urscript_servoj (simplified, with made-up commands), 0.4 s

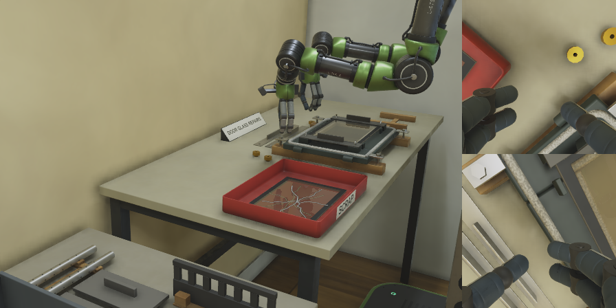R joints -23 9 89 -26 -76 -130, 528 -68 122, -11 4 -99, -89 44 12, 17, tips 0 -18 145, 12 16 146, -12 16 146. L joints 15 -2 103 33 -87 114, 472 271 131, -5 5 -100, 59 -81 -7, 39, tips 0 29 146, 12 -27 147, -12 -28 147. Torso joints 815. Base. Camera -204 1729 578, 48 -81 -32, -86 -52 2
right: servoj([-0.4025, 0.1617, 1.5472, -0.4467, -1.3315, -2.2658])
right: rq_move(220)
right: set_thumb([0.000, -0.018, 0.145])
right: set_index([0.012, 0.016, 0.146])
right: set_middle([-0.012, 0.016, 0.146])
left: servoj([0.2567, -0.0273, 1.7918, 0.5815, -1.5190, 1.9907])
left: rq_move(176)
left: set_thumb([0.000, 0.029, 0.146])
left: set_index([0.012, -0.027, 0.147])
left: set_middle([-0.012, -0.028, 0.147])
set_torso([0.815])
set_base([0.000, 0.000, 0.0000])

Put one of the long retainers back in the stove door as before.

right: servoj([-0.3822, 0.3208, 1.1930, -0.2829, -0.9891, -2.6100])
right: set_index([0.012, 0.015, 0.146])
right: set_middle([-0.012, 0.015, 0.146])
left: servoj([0.2564, -0.0272, 1.7912, 0.5793, -1.5160, 1.9877])
left: set_index([0.012, -0.028, 0.147])
set_base([0.000, 0.000, -0.0002])
